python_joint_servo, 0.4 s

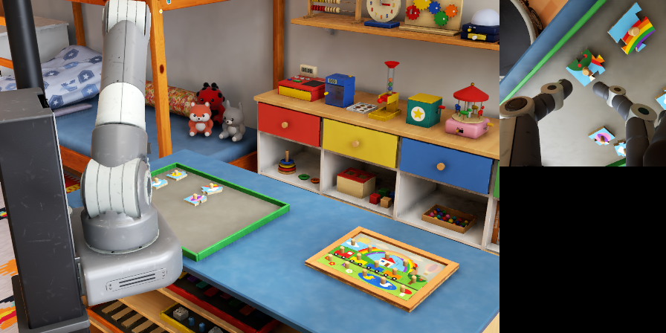R joints -66 40 13 98 -25 50 2, 202 564 76, 0 0 -100, 35 94 0, 28, tips 0 -27 176, 30 124 157, 0 25 178, -30 124 157. Torso joints 740. Base. Camera -130 -1078 845, 37 84 -39, 91 -40 -2
arm.servo_j([-1.147, 0.694, 0.227, 1.719, -0.441, 0.867, 0.043])
arm.gripper.move(0.028)
arm.move_thumb(0.000, -0.027, 0.176)
arm.move_index(0.030, 0.124, 0.157)
arm.move_middle(0.000, 0.025, 0.178)
arm.move_ring(-0.030, 0.124, 0.157)
torso.move(0.740)
base.move(0.000, 0.000, 0.000)

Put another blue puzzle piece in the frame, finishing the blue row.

arm.servo_j([-1.163, 0.727, 0.225, 1.703, -0.440, 0.839, 0.068])
arm.gripper.move(0.029)
arm.move_index(0.030, 0.124, 0.158)
